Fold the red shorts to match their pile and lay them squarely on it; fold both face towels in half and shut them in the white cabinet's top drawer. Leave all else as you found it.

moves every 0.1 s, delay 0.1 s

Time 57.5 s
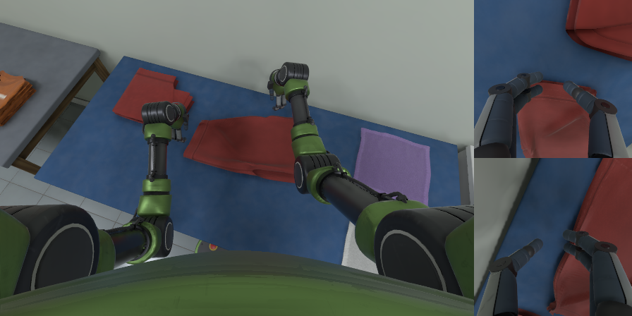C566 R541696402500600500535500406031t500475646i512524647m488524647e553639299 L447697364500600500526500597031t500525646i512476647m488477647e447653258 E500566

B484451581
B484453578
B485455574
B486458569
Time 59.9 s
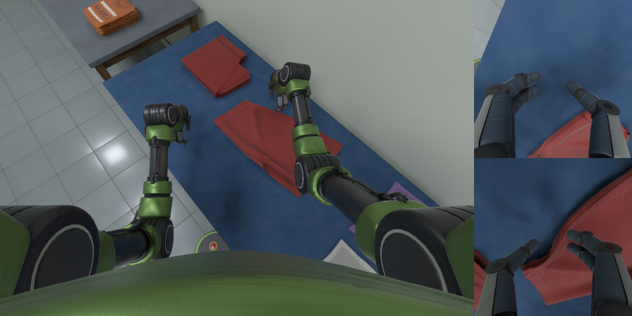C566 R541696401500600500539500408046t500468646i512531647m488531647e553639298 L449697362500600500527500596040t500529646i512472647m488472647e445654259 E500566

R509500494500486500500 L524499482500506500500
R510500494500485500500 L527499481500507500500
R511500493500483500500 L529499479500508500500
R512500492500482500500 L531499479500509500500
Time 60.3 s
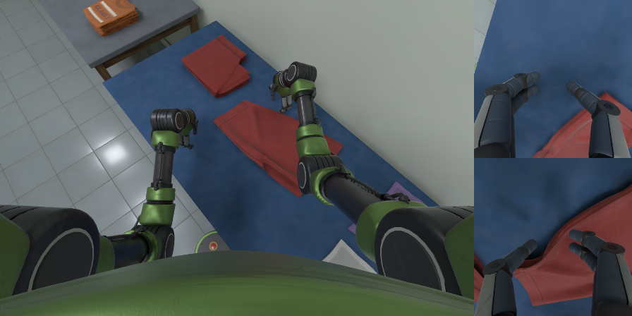C566 R544697400500600500554500416050t500466646i512533647m488533647e555639298 L458696356500600500535500594041t500529646i512472647m488472647e446654253 E500566

R512500492500481501500 L532498479500509499500
R512500491500480501500 L534499479500509499500
R512500492500479501500 L535499479500509499500
R512500491500478500500 L536500479500510500500
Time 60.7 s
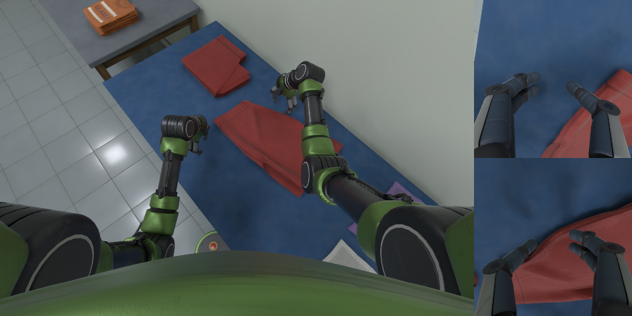C566 R548697397500600500571500429050t500466646i512533647m488533647e558639298 L468696350500600500544500590041t500529646i512472647m488472647e446655249 E500566

R512500491500477500500 L536499480500510500500
R513500490500476500500 L536499482500511500500
R512500490500476500500 L535499483500511499500
R512500489500476500500 L535499484500511499500
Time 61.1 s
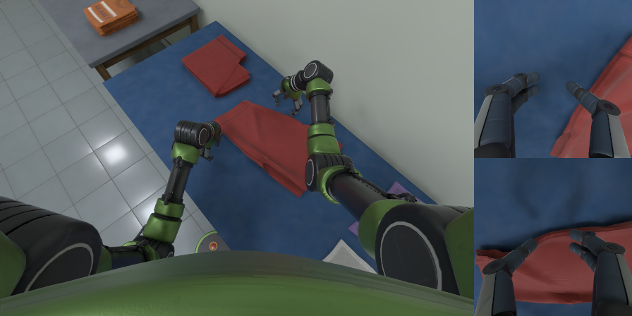C566 R552697395500600500587500450050t500466646i512533647m488533647e560638300 L480696344499600500554500584041t500529646i512472647m488472647e445655247 E500566

R511500488500477500500 L535499485500511499500
R511500488500477500500 L534499487500511500500
R511501488500478500500 L533499489500510500500
R511501489500478500500 L532500491500510500500
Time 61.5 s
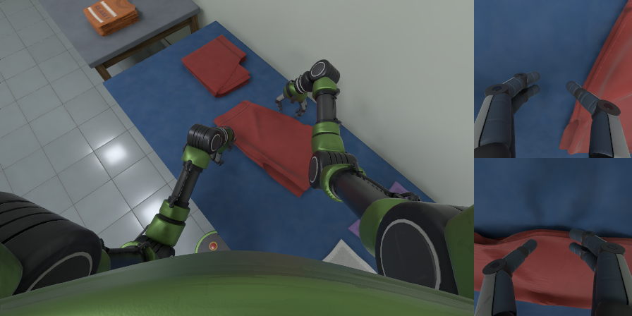C566 R556698391500600500597500474050t500466646i512533647m488533647e563637301 L491696339500600501564500577041t500529646i512472647m488472647e446655248 E500566

R510501489499479500500 L531500492499510499500
R509500490499479500500 L530500494500509499500
R509501489499480500500 L530499495500509499500
R509501489500480500500 L529500496500509500500
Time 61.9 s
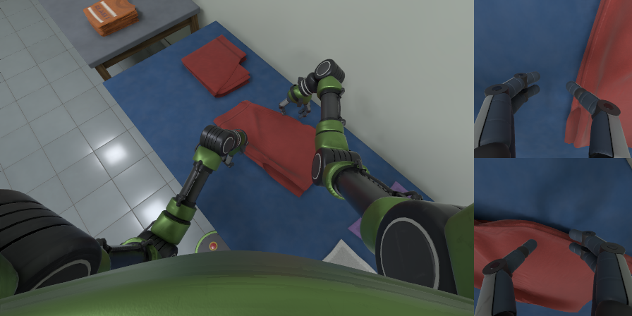C566 R559698389500600500600500495050t500466646i512533647m488533647e564636302 L500696337500600500571500570041t500529646i512472647m488472647e447655250 E500566

R508501490500481500500 L527500498500508500500
R507500490500482500500 L526499499500508500500
R507500491500483500500 L524500500500507500500
R507500492500484500500 L522499501500507499500
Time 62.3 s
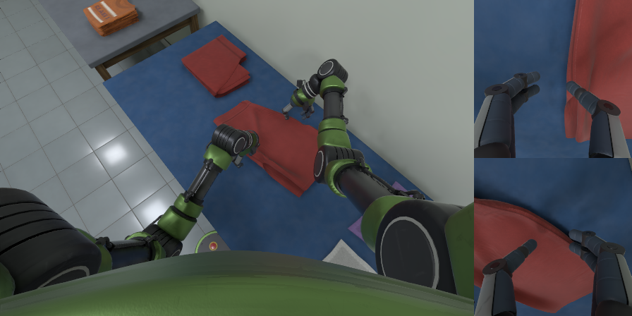C566 R562699385500600500599500517050t500466646i512533647m488533647e565635303 L509696337500600500577500563041t500529646i512472647m488472647e449654253 E500566

R506500492500485500500 L520500501500507499500
R505500492499486500500 L518500501500506499500
R504501492499488500500 L516500502500505500500
R504500494500490500500 L513500502500504500500
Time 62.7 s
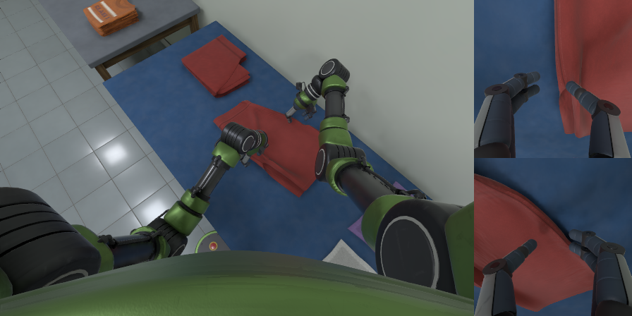C566 R564699383500600500594500533050t500466646i512533647m488533647e566635304 L516696337500600500582500557041t500529646i512472647m488472647e452654257 E500566

R503500495500491500500 L511499502500504500500
L507499501
hold
hold
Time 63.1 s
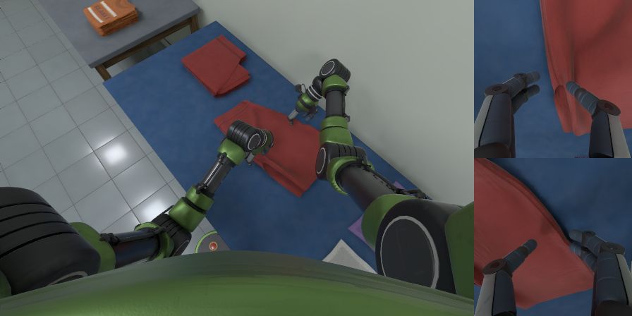C566 R565699381500600500590500544050t500466646i512533647m488533647e566634304 L520696338500600500585500553041t500529646i512472647m488472647e455653260 E500566

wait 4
R499498499
hold
hold
hold
